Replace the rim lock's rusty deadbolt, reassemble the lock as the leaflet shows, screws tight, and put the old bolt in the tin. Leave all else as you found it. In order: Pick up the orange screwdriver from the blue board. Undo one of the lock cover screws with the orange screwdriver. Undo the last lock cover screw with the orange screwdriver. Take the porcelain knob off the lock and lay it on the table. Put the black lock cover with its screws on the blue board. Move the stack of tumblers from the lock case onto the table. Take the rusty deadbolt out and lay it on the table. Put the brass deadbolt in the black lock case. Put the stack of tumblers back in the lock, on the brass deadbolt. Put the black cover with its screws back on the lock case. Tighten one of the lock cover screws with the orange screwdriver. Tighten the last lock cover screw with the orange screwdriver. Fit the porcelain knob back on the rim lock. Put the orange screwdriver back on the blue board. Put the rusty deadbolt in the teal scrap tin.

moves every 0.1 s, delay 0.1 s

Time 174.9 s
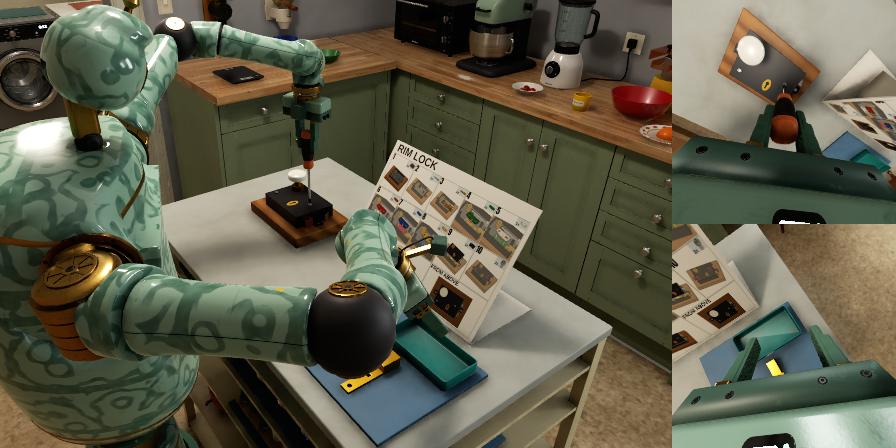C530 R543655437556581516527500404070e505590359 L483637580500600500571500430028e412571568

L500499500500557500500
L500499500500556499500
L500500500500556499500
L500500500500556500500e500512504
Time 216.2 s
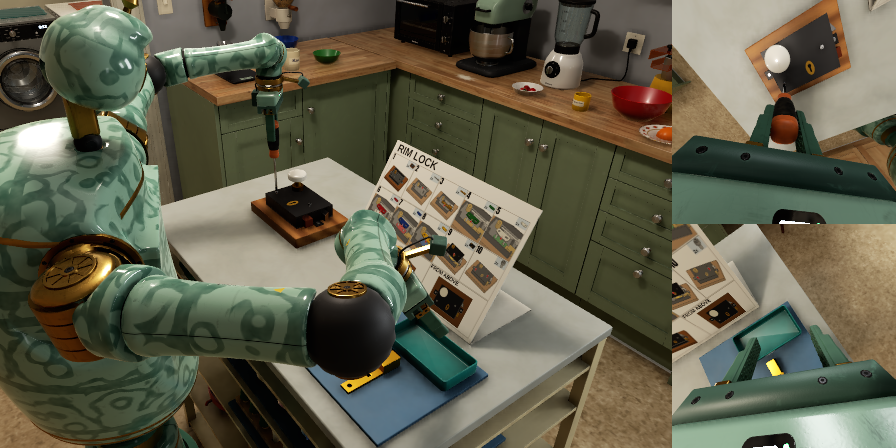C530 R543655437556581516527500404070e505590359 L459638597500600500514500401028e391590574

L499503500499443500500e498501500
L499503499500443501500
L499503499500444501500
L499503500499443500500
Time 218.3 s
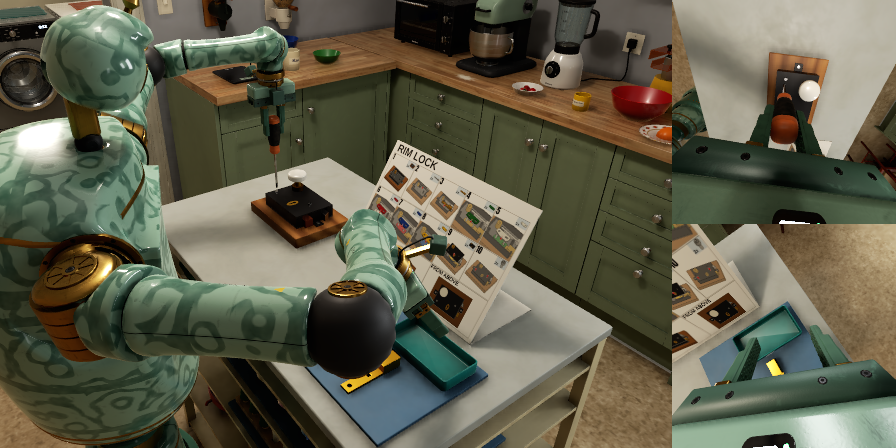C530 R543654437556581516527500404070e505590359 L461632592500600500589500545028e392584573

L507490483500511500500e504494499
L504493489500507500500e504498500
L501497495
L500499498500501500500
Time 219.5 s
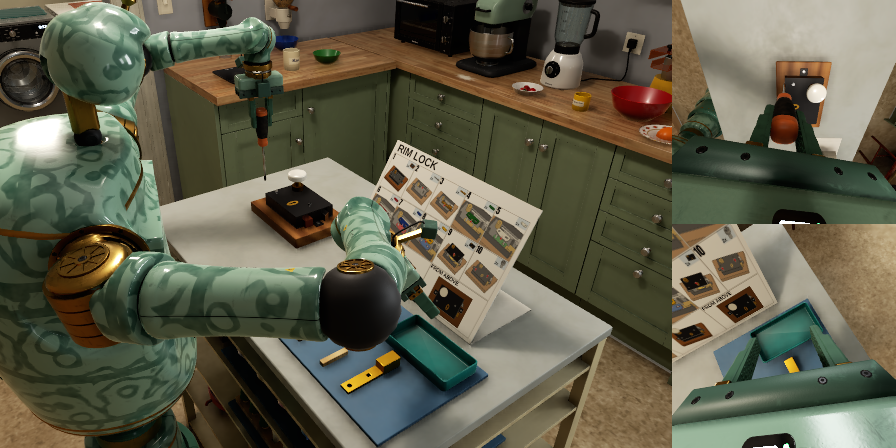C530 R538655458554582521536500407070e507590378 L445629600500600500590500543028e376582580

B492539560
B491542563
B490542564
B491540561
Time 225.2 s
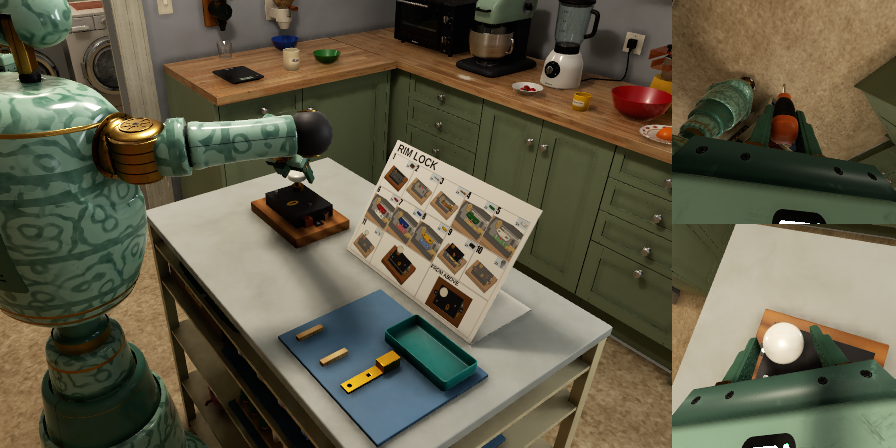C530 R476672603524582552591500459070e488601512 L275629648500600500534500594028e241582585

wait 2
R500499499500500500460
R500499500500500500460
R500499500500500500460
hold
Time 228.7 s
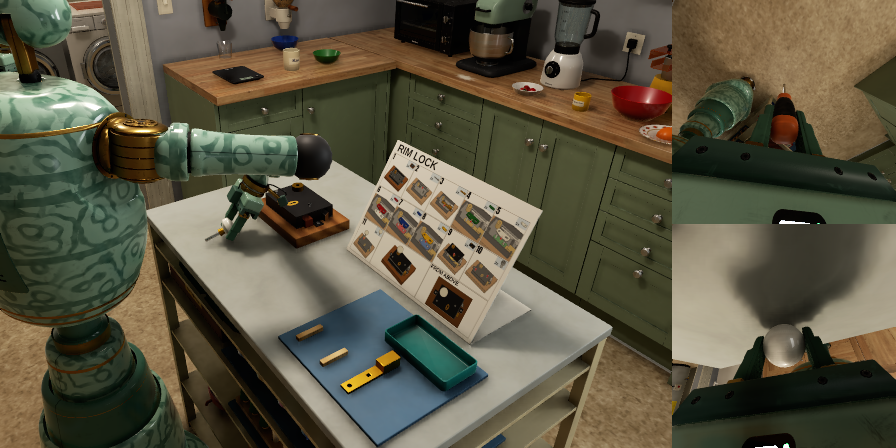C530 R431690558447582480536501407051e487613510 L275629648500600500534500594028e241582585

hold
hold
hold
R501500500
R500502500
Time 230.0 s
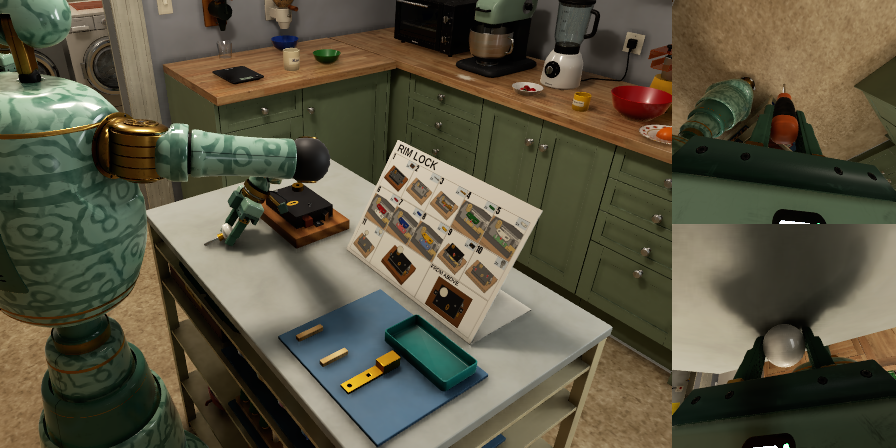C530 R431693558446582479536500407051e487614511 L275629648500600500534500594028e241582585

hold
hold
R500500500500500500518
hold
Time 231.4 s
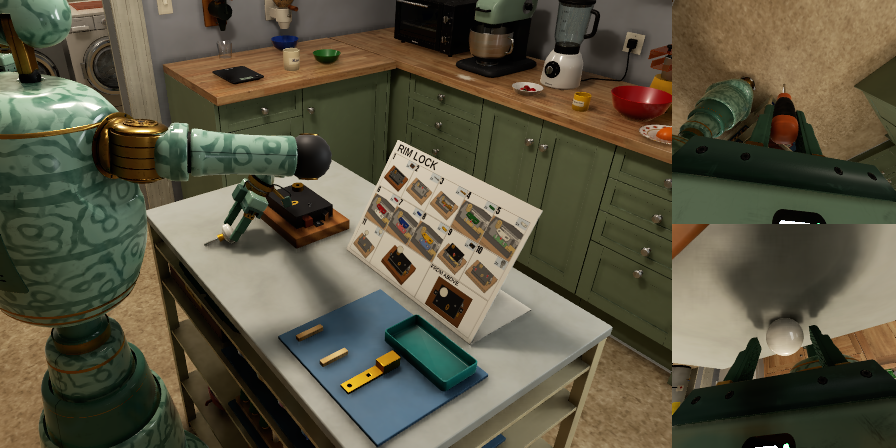C530 R435686559446582480535500406069e488610509 L275629648500600500534500594028e241582585

R525477520502501492500
R530476528503502489500
R532478532503503487500
R533480534504503486500
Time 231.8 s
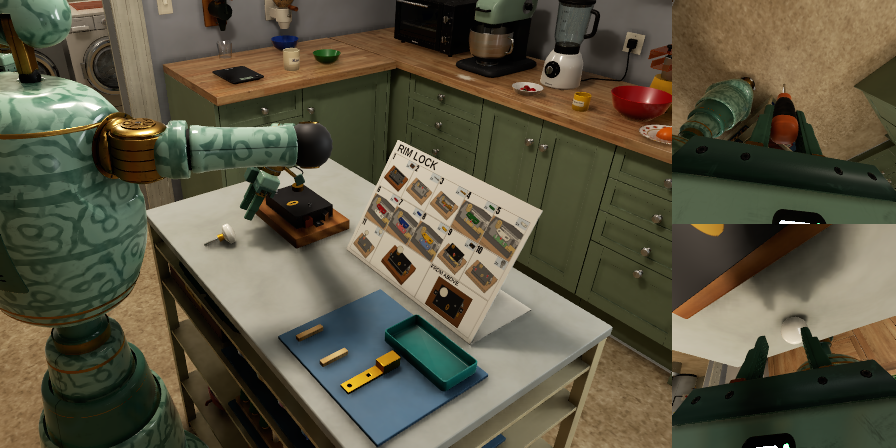C530 R447676570457589484532499405047e487603513 L275629648500600500534500594028e241582585

R534482536504503485500
R534485537504503485500
R534489538505503486500
R533493538505503486500
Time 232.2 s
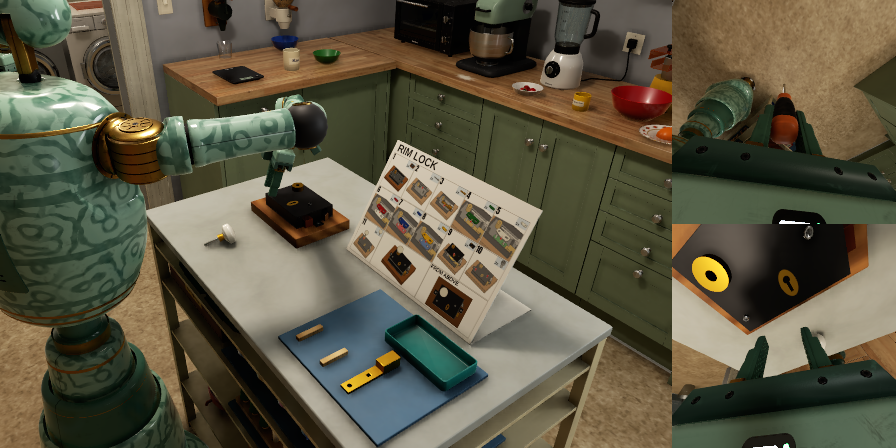C530 R462669586477597491528498404047e484597523 L275629648500600500534500594028e241582585

R530500534505503486500
R525507529505503487500
R516512518504502490500
R508512508503501493500
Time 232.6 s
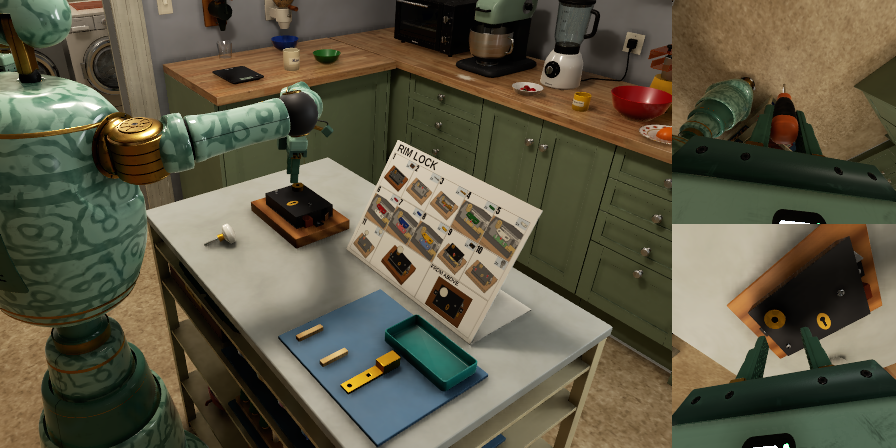C530 R474670600495600498523500403047e479597531 L275629648500600500534500594028e241582585

R503508502
hold
hold
hold
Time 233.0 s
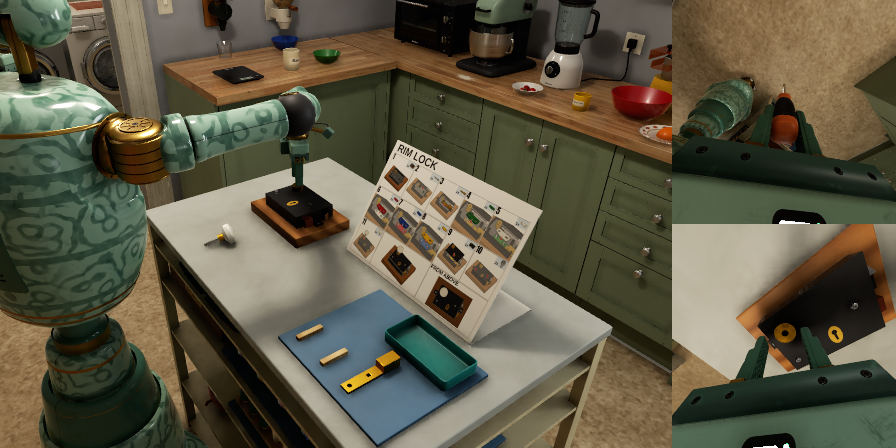C530 R475673601499600500523500403047e479598531 L275629648500600500534500594028e241582585

R500502499
R501504498
R501508498
R501511499
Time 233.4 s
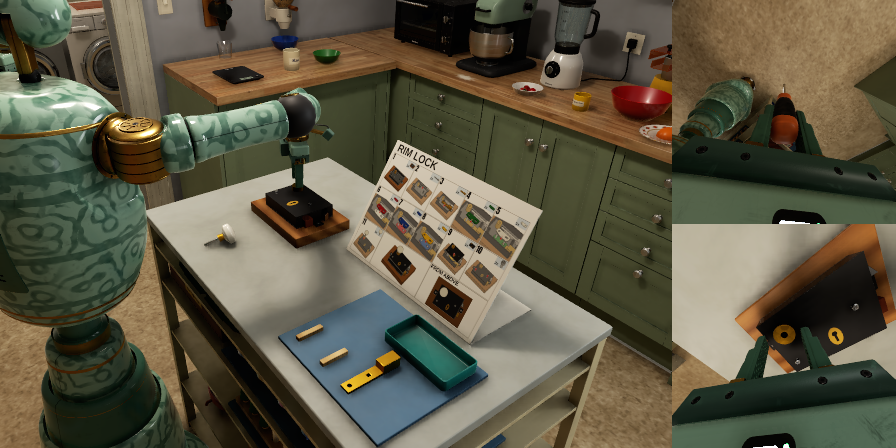C530 R475675600499600500523500403047e479599531 L275629648500600500534500594028e241582585

R500511500
R500508500
R500504499
R500501499
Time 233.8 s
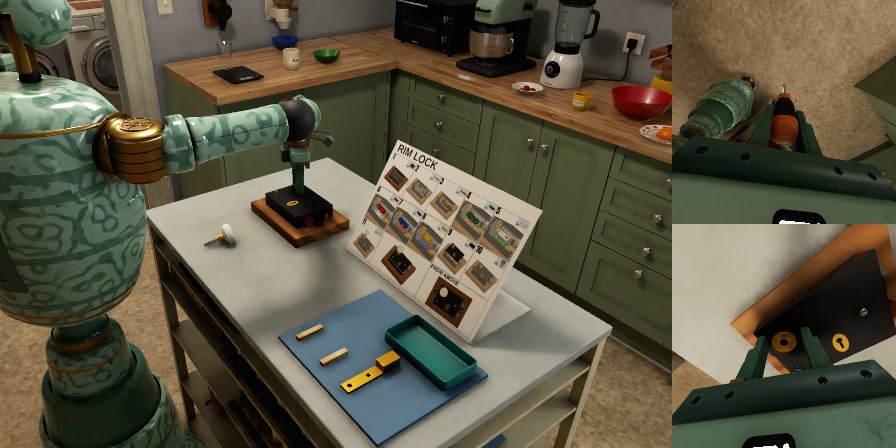C530 R475679601499600500523500403047e479601532 L275629648500600500534500594028e241582585

hold
R500499500500500499460
R500499500500500499460
R500499499500500500468
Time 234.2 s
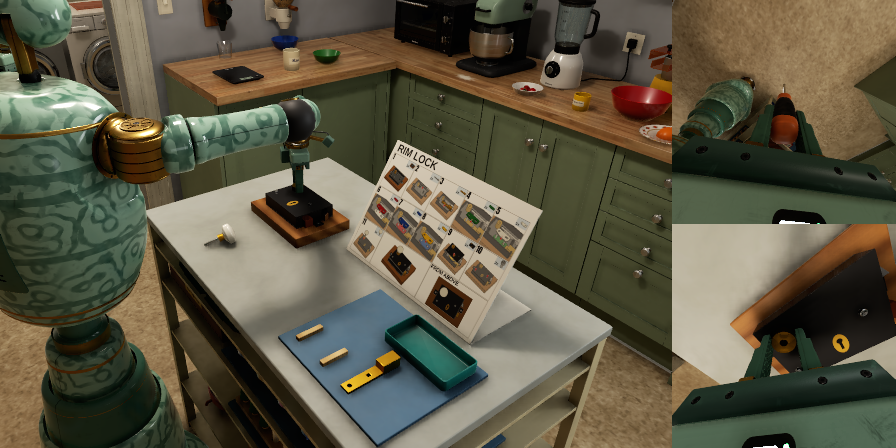C530 R475679601500600500523500403029e479601532 L275629648500600500534500594028e241582585

hold
hold
hold
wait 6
R500498499
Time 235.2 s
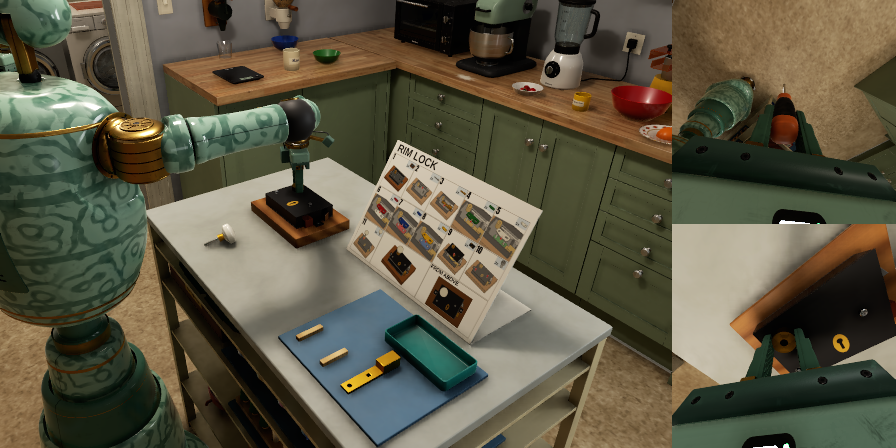C530 R475679600500600500523500403029e479601532 L275629648500600500534500594028e241582585

R499496500
R499494500
R500492500
R500492499
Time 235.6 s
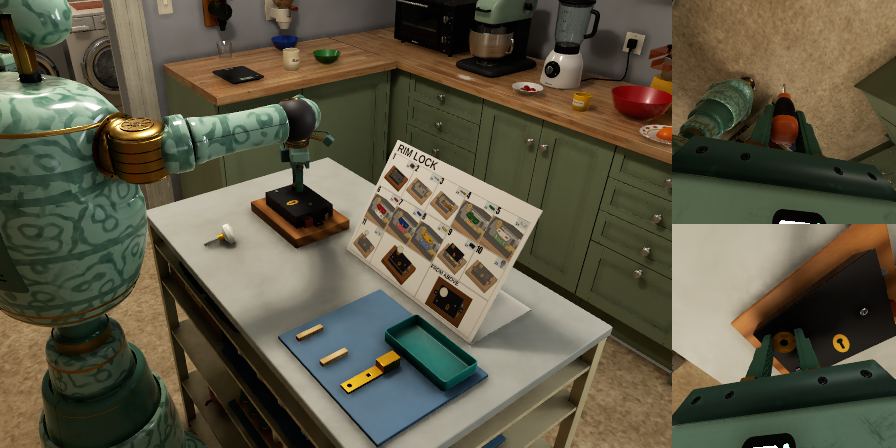C530 R475677601500600501523501403029e479600531 L275629648500600500534500594028e241582585

R499491499
R499493499499500500500
hold
hold
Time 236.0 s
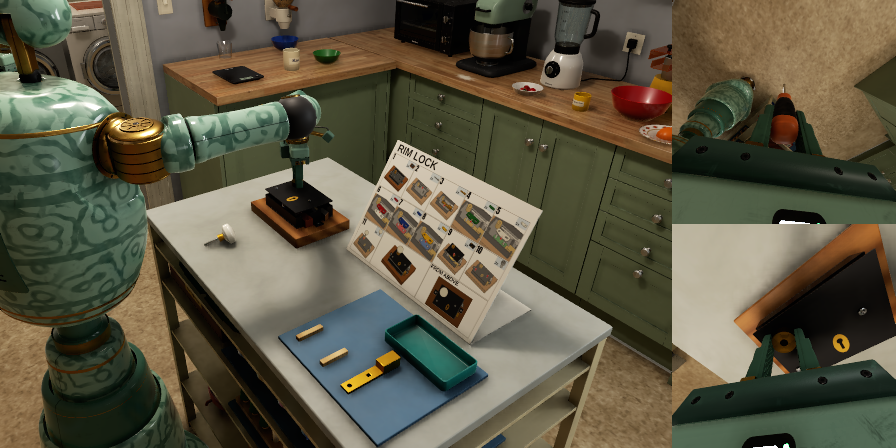C530 R475675601500600501523501403029e479599531 L275629648500600500534500594028e241582585

R500496499
R500494497
R502488488499501500500
R504483477499502500500
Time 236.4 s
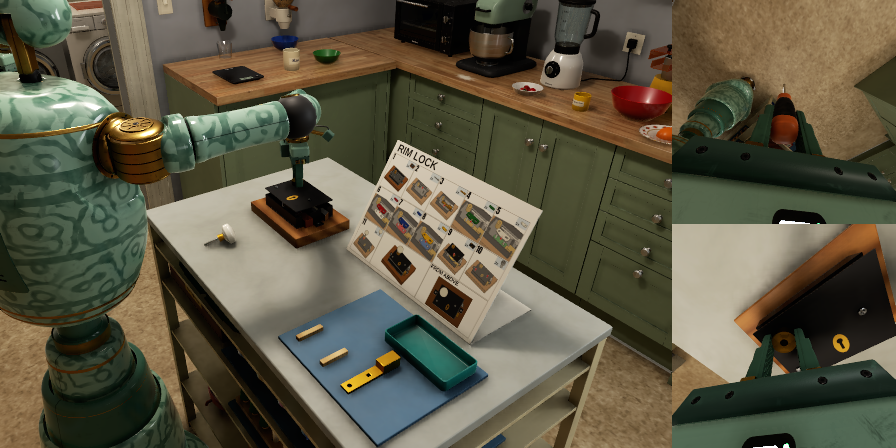C530 R475674600500600500523500403029e480598529 L275629648500600500534500594028e241582585

R506484462499503500500
R508489450499504500500
R510494446499504500500e517494448
R509497445499505500500e513497447
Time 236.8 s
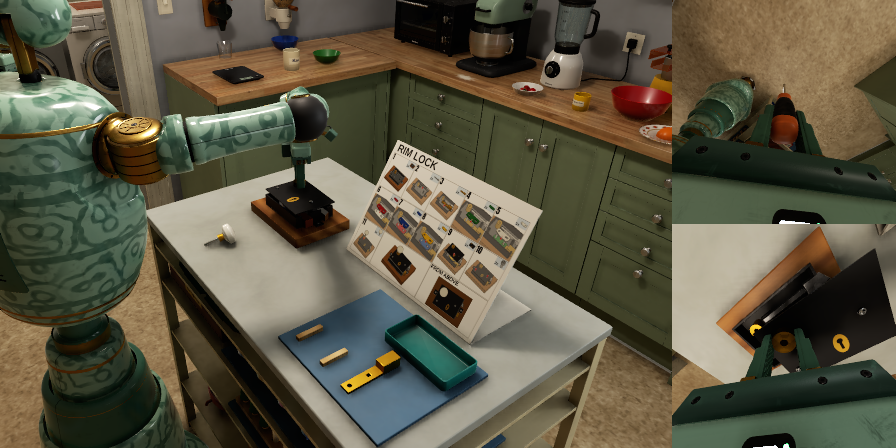C530 R478668582500600501518501402029e488594510 L275629648500600500534500594028e241583585

R509499445498505500500e509499446
R509499445498505501500
R509502444499505501500
R509503445499505500500
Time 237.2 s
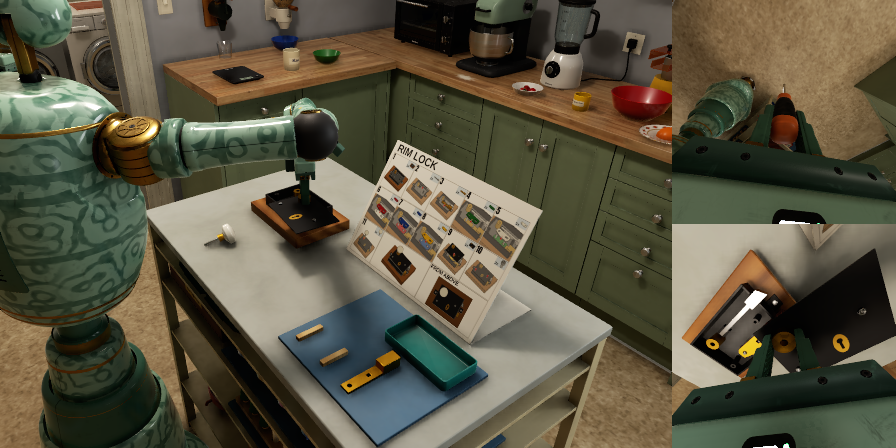C530 R482668559500600501511501401029e491596485 L275629648500600500534500594028e241582585

R509503445498505500500
R509504445499505500500
R509505445499506500500
R509506445499506500500
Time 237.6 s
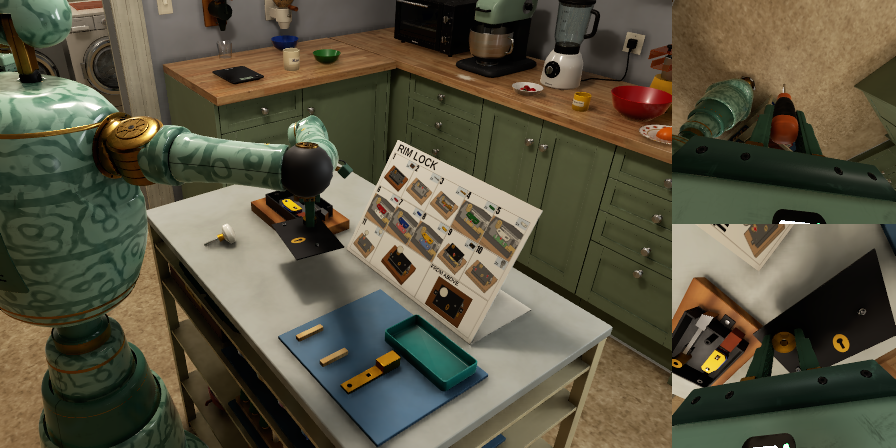C530 R486670535500600501504501400029e485603461 L275629648500600500534500594028e241582585

R509507445499505501500
R509508445498505501500e469516452
R509509445498505500500
R509510446499505500500
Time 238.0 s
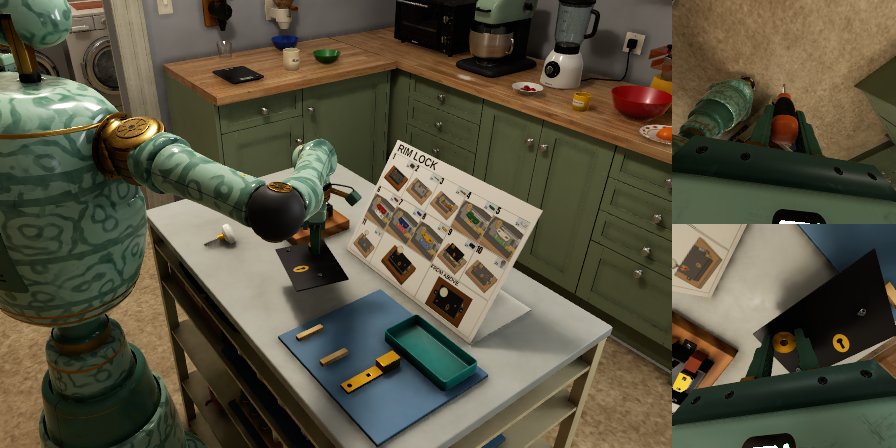C530 R490674512499600501496501400029e472610440 L275629648500600500534500594028e241583585

R509512447499505500500
R509514448499506500500e467504472
R508515454499505500500e471507479
R506516462498504500500e478505485
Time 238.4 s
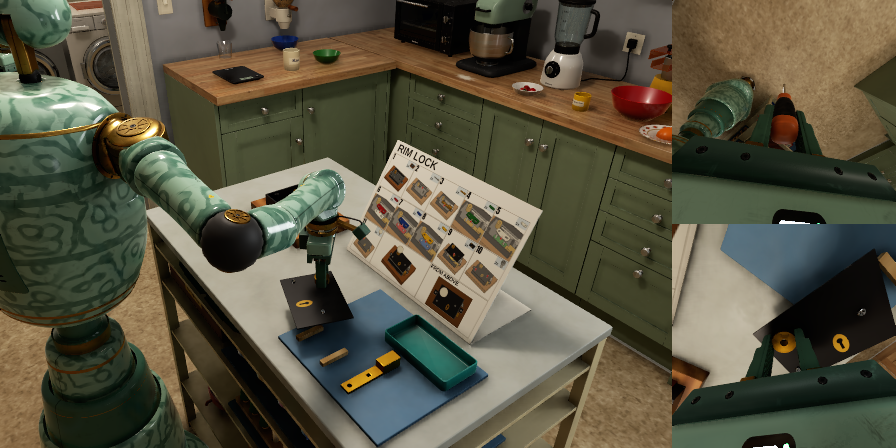C530 R494680489500600502488502401029e457612427 L275629648500600500534500594028e241582585

R504514476498504500500e489502493
R502510488e496502498
R500505496e499500499
Re501498500
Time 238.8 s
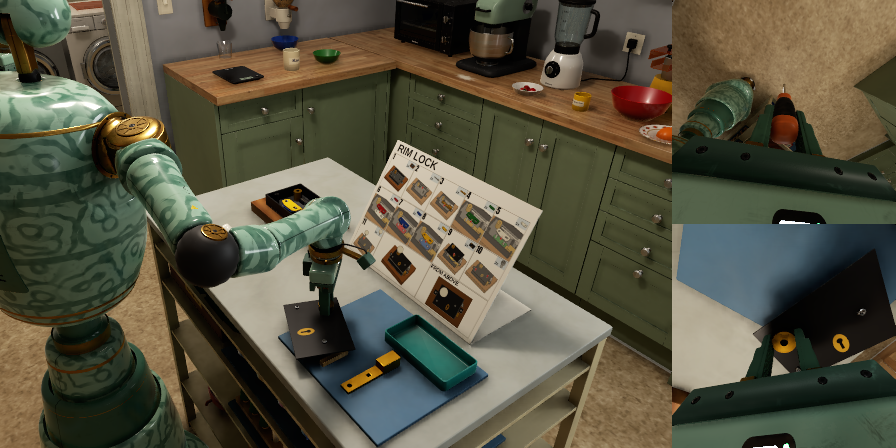C530 R496686481500600501484501401029e454613425 L275629648500600500534500594028e241582585

hold
hold
hold
R500501499
R499503499499500501500
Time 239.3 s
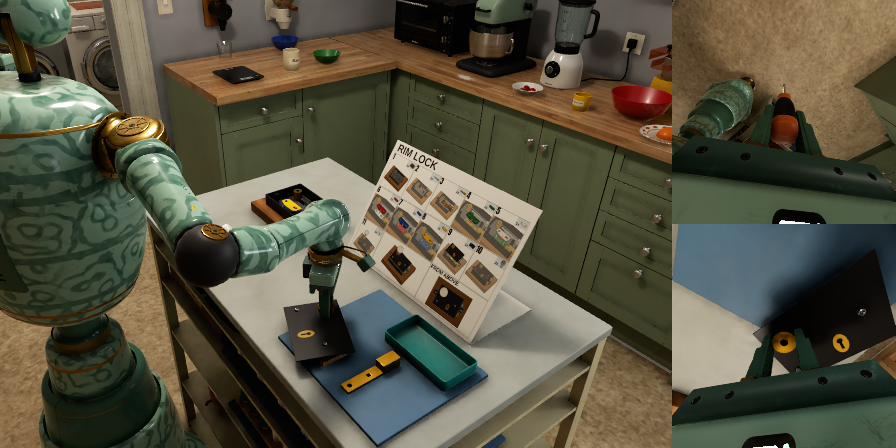C530 R496687481500600501484501401029e454613425 L275629648500600500534500594028e241582585

R499504500
R499503500
R499503499
R498504499
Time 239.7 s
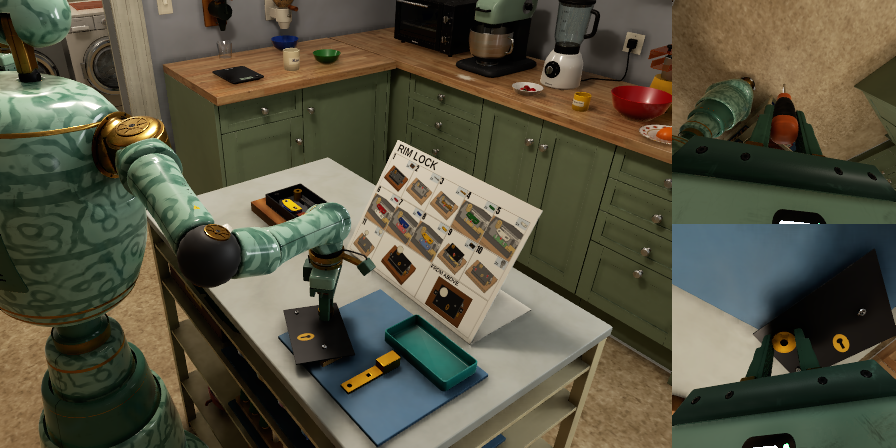C530 R496689481499600500484500401029e454614425 L275629648500600500534500594028e241582585

R498504499
R500498500
hold
hold
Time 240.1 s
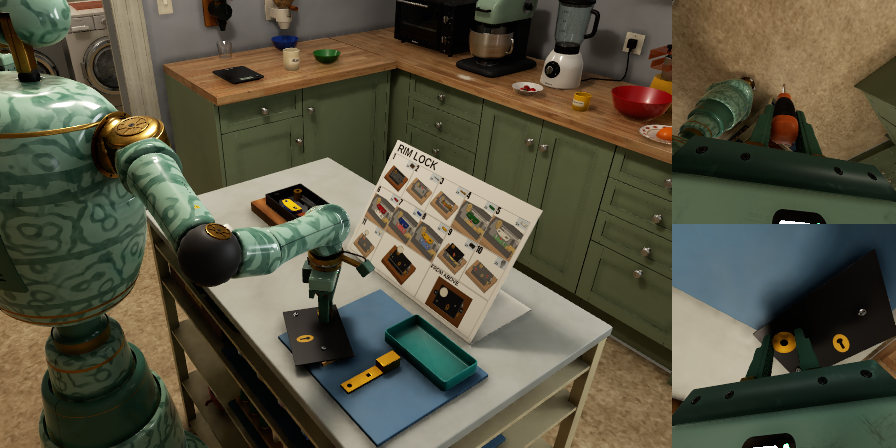C530 R496689481499600500484500401029e455613425 L275629648500600500534500594028e241582585

hold
hold
hold
R500500499500500500515
hold
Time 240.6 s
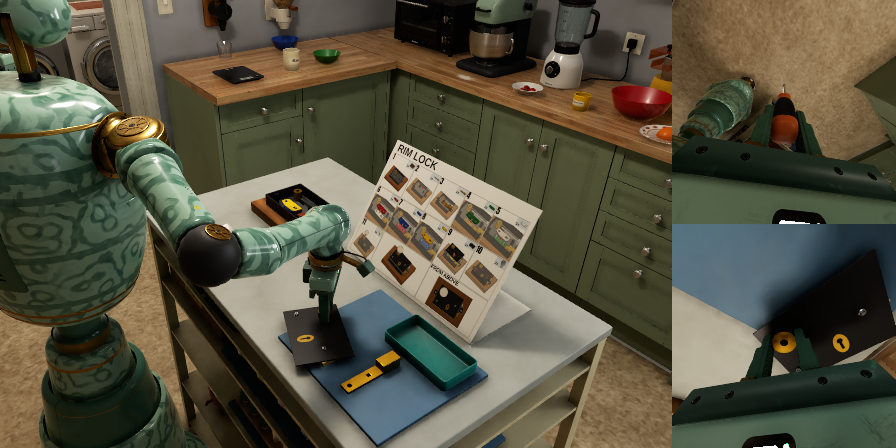C530 R496690481499600501484500401032e454614425 L275629648500600500534500594028e241582585

hold
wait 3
R499499500
hold
R500497500
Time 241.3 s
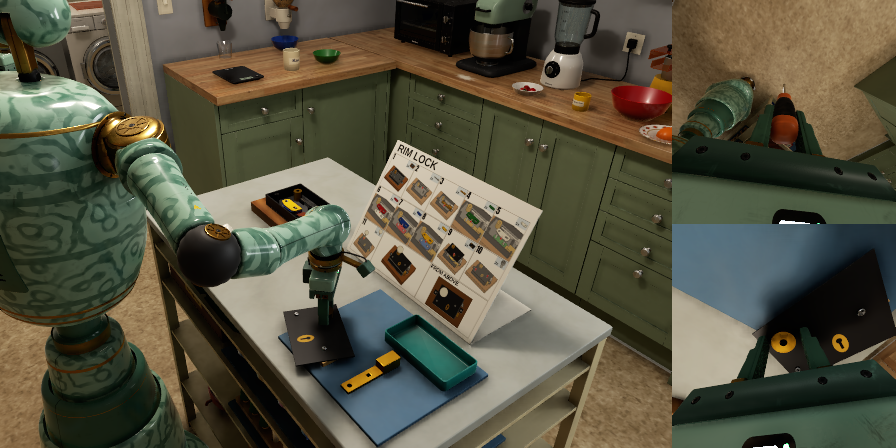C530 R495689480499600500484500401044e454613425 L275629648500600500534500594028e241582585

R500494500
R500491500
R499488501
R497484510500499500500
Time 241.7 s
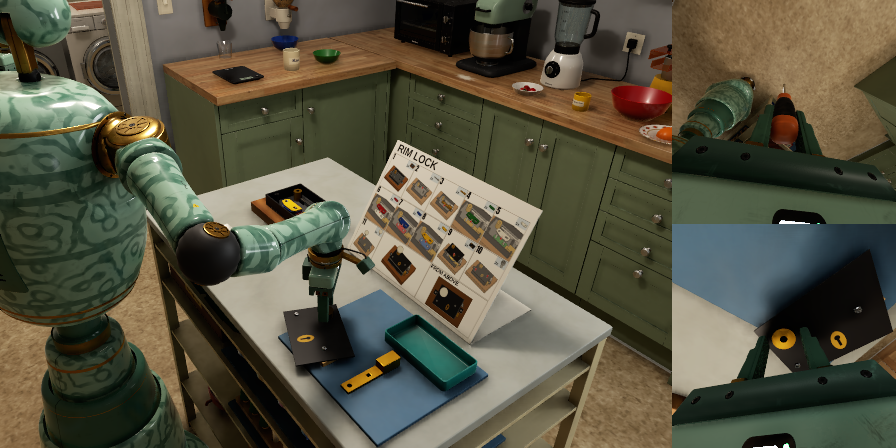C530 R495686481499600500484500401044e454612425 L275629648500600500534500594028e241582585

R495479521500497500527e510497506
R492479537500493500500e521497514
R489482549500490500500e531495523
R488486554500488500500e536497531
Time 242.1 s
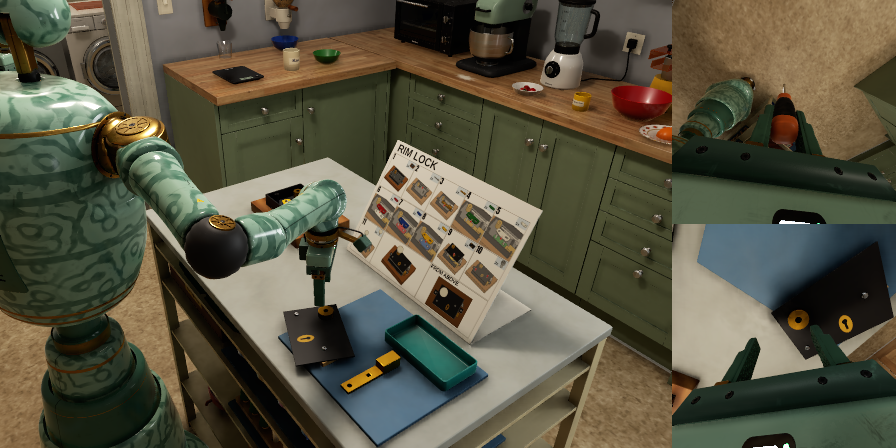C530 R493678493500600500492500400071e463610431 L275629648500600500534500594028e241582585

R487489555501488500500
R487491555501488501500
R487492556500488501500
R487494557500488500500
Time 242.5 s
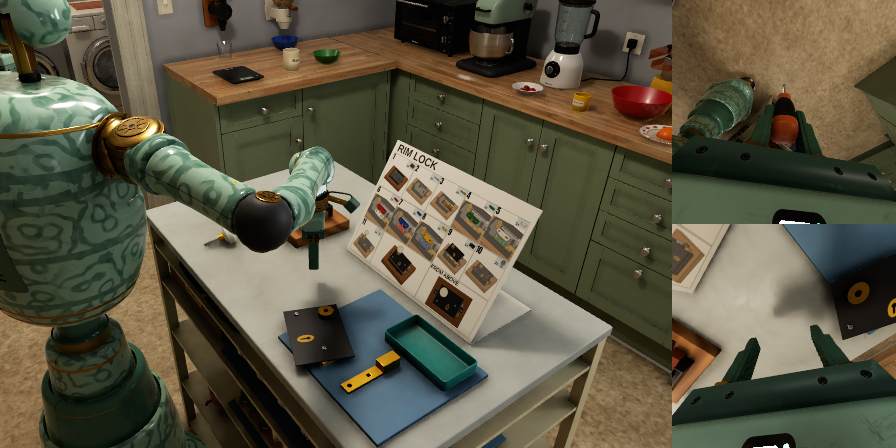C530 R487673517499600500510500401071e479606449 L275629648500600500534500594028e241582585

R486496557501488500500
R486497556501488500500
R487498556501488500500e518482561
R487499557501488500500
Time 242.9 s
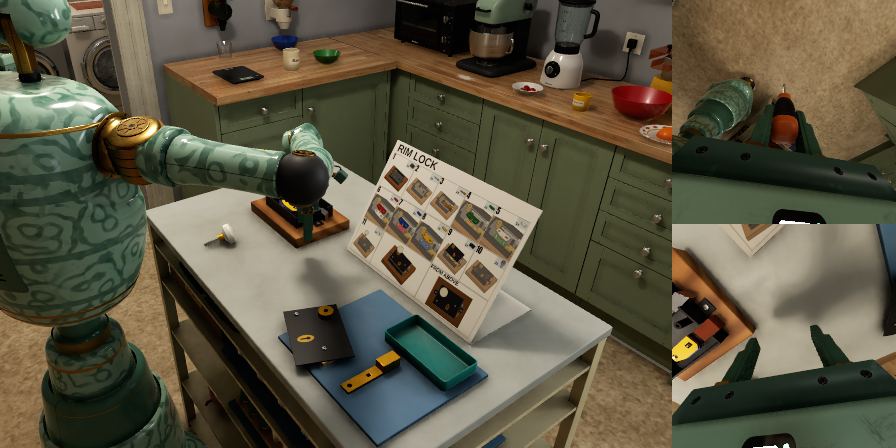C530 R481672541500600500528500404071e489599476 L275629648500600500534500594028e241582585

R487500557501488500500
R486504556501488500500
R487506555501488500500
R489510549501488501500
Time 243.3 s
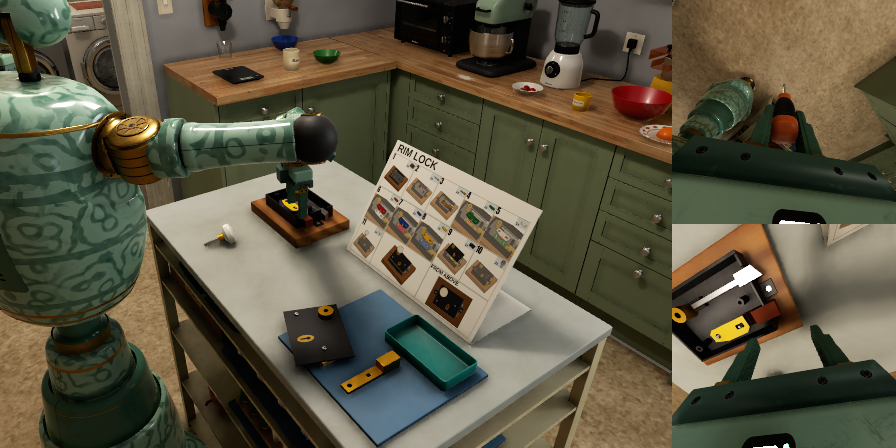C530 R475673566500600499545499411071e489595503 L275629648500600500534500594028e241582585

R491513541501489501500
R494513526502492500500
R498511512502495500500
R500507504
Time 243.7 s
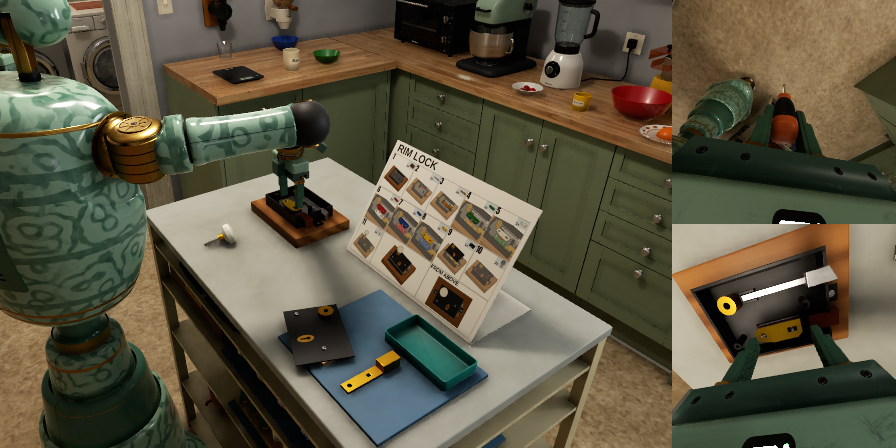C530 R471678581499600500557500418071e486597516 L275629648500600500534500594028e241582585

hold
hold
hold
R500501499500499499500
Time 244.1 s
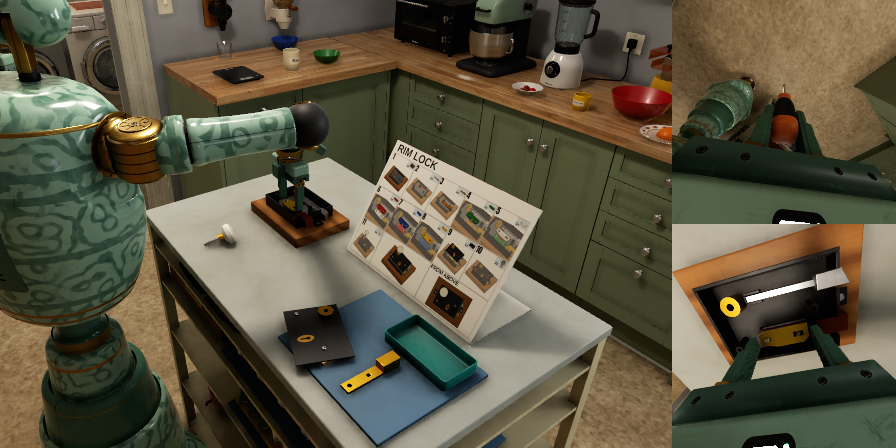C530 R471680582499600500558501419071e486598516 L275629648500600500534500594028e241582585

R499503499500498499500
R499503500
R500502500
R500501500
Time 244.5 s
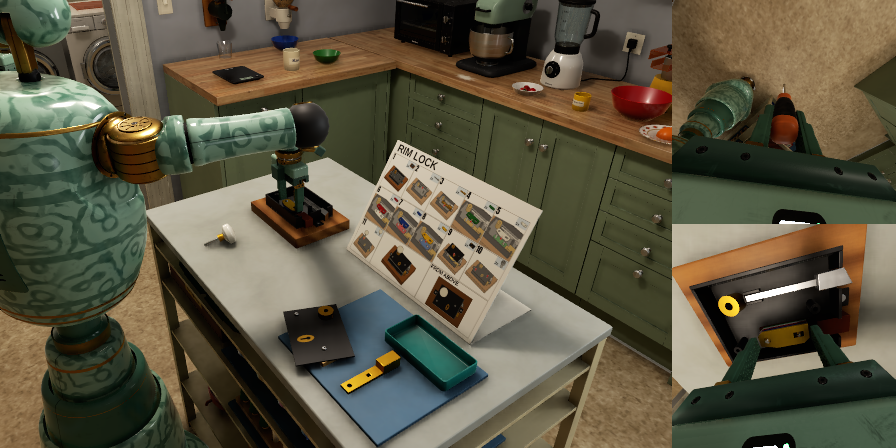C530 R471681582500600500560500420071e486598517 L275629648500600500534500594028e241582585

hold
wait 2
R500502500
R500505499
R500505499
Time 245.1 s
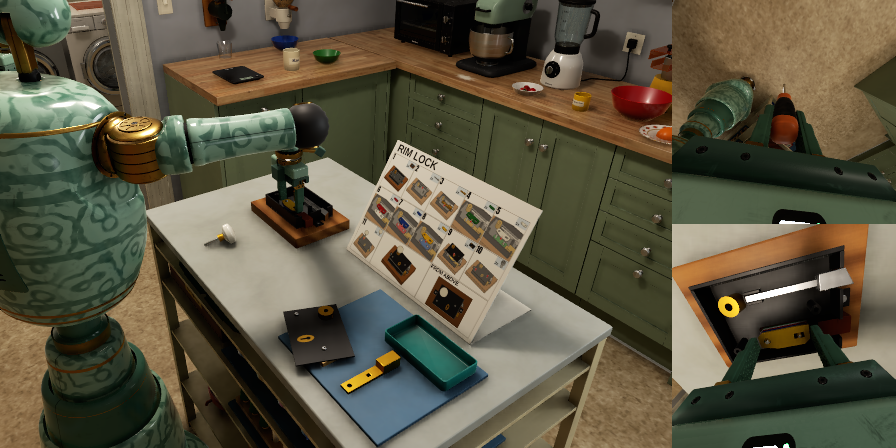C530 R471682582500600500560500420071e486599517 L275629648500600500534500594028e241582585

R500505499
R500505500
R500505500
R500505500
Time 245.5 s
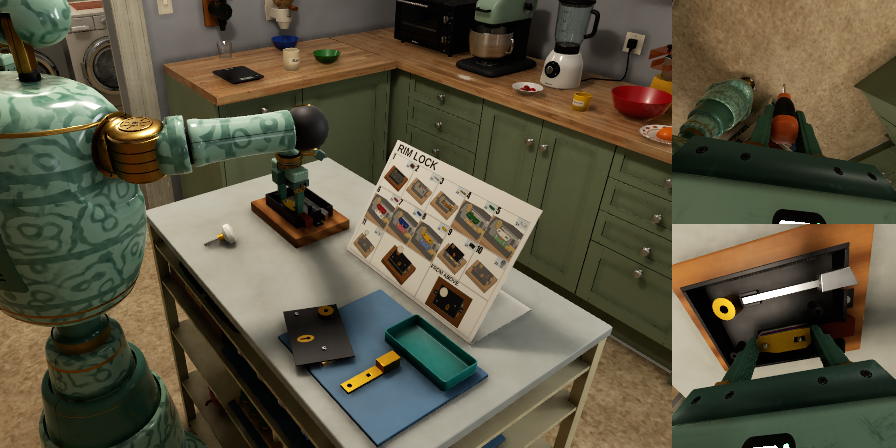C530 R471684582500600500560500420071e486600517 L275629648500600500534500594028e241582585

R500506499
R500504499
R500500500
hold
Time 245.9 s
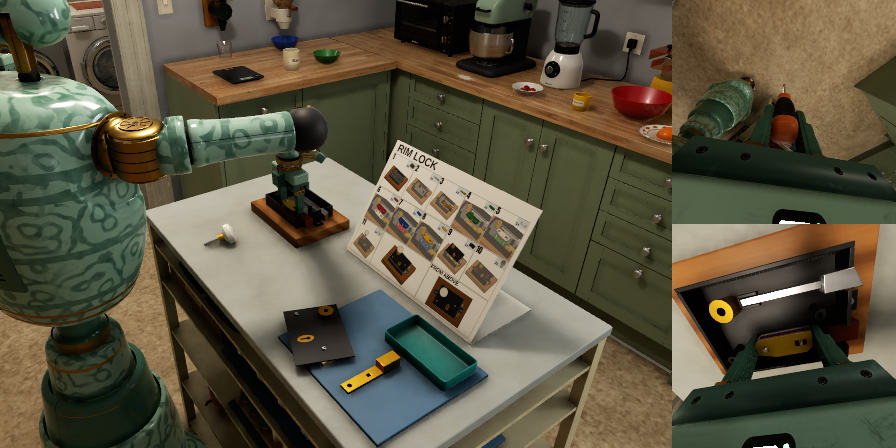C530 R471686582500600500560500420071e486601518 L275629648500600500534500594028e241582585

R500499499
hold
hold
hold
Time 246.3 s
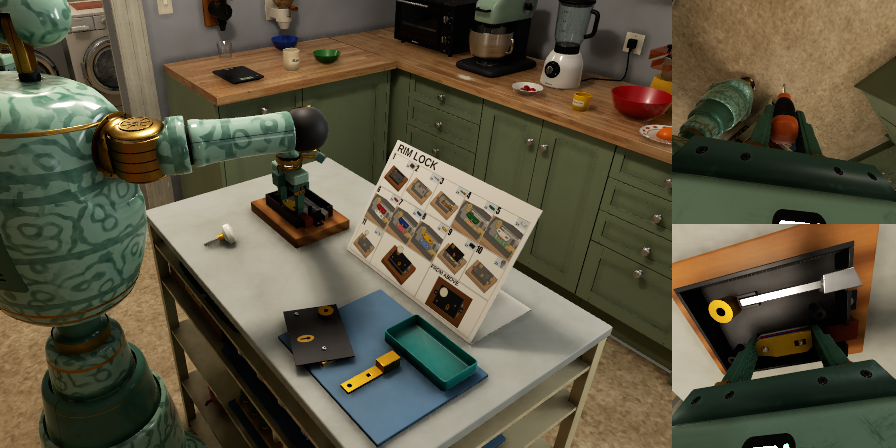C530 R471686582500600500560500420071e486601517 L275629648500600500534500594028e241582585

hold
R500500500500500501460
R500499500500500501460
R500500500500500500490
R500500500500500500490
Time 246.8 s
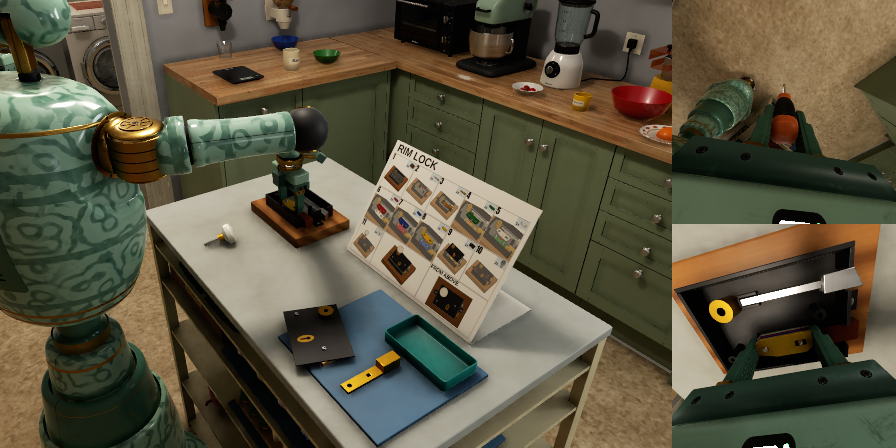C530 R471685582500600500560500420069e486601517 L275629648500600500534500594028e241582585

R500500499500500500490
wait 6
R500495499
R500488499
R500481500
R499477499
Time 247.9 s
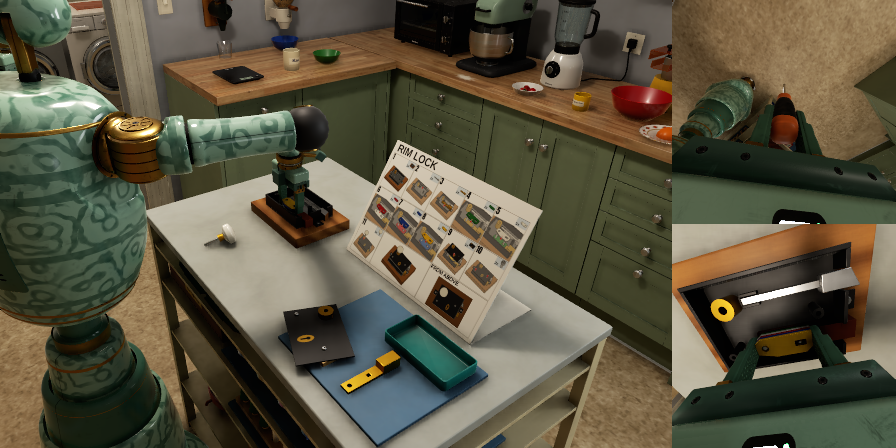C530 R471682582499600500559500420069e486599516 L275629648500600500534500594028e241582585

R495474495
R489473490
R477487482
R467504474
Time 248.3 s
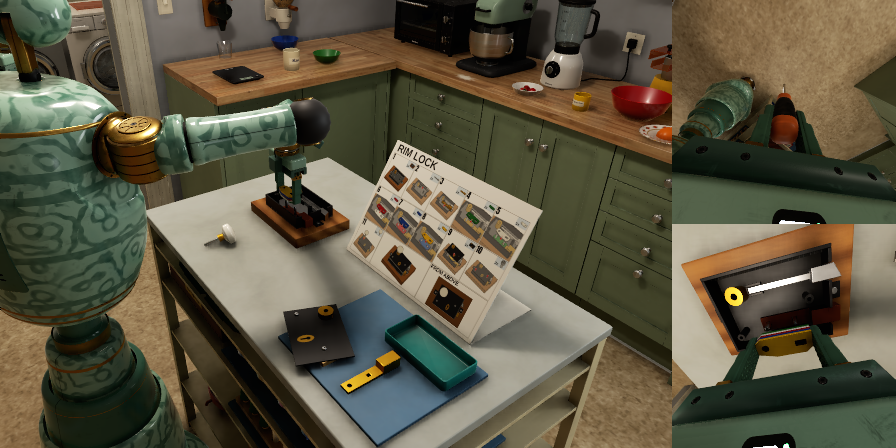C530 R468672579500600501559501420069e487594512 L275629648500600500534500594028e241582585

R467523473
R472535477499501500500
R480538484
R486535489500501501500
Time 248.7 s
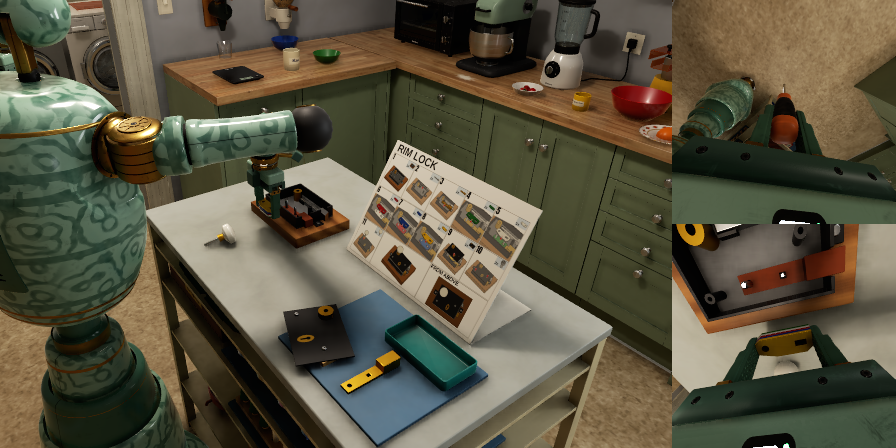C530 R455684568500600499559500419069e488601512 L275629648500600500534500594028e241582585

R492525493
R497515497
R499507499
hold
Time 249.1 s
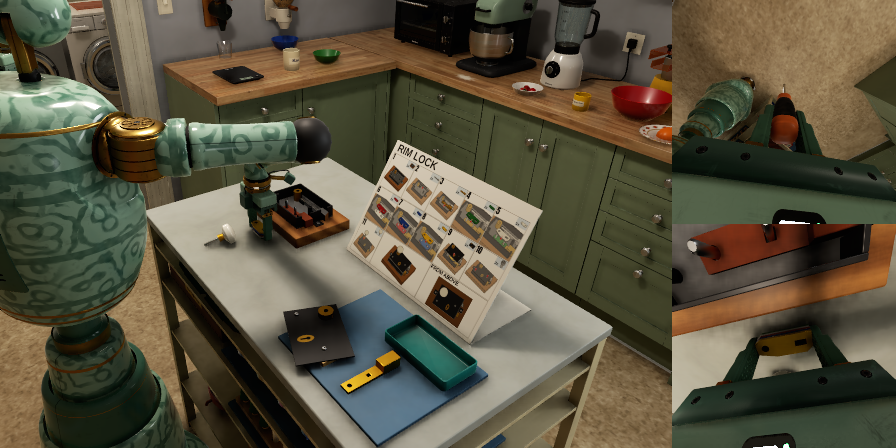C530 R452694566499600500558500419069e487605513 L275629648500600500534500594028e241582585

hold
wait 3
R500498501
hold
hold
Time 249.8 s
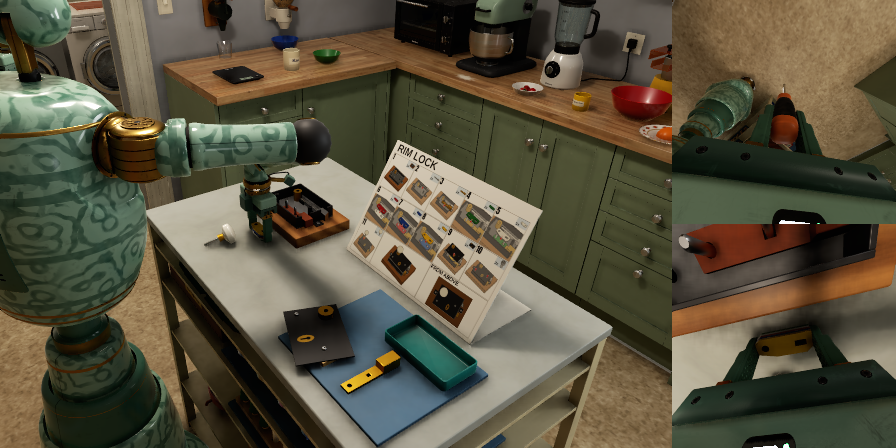C530 R452694566499600500558500419069e487605513 L275629648500600500534500594028e241582585

hold
R500500499
R500502499
R500504499
R500505500
